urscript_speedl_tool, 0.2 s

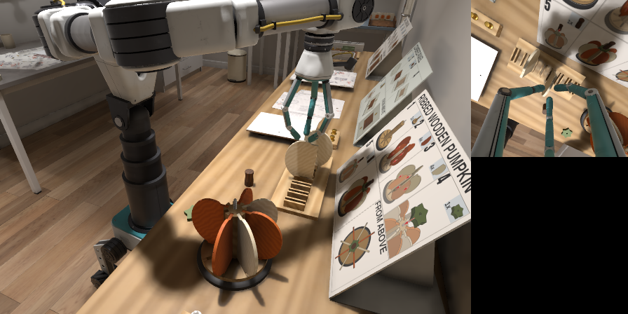R 174 350 658, 0 100 0, -38 0 -93, 23, tips 0 -18 200, 15 9 200, -15 9 199. Camera 1303, 1 53 85, 100 -1 0

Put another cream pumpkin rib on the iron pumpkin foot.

speedl(in_tool([0.001, 0.001, 0.026, 0.00, 0.00, 0.00]), a=5)
rq_move(222)
set_thumb([0.000, 0.000, 0.000])
set_index([0.000, 0.000, 0.000])
set_middle([0.000, 0.000, 0.000])
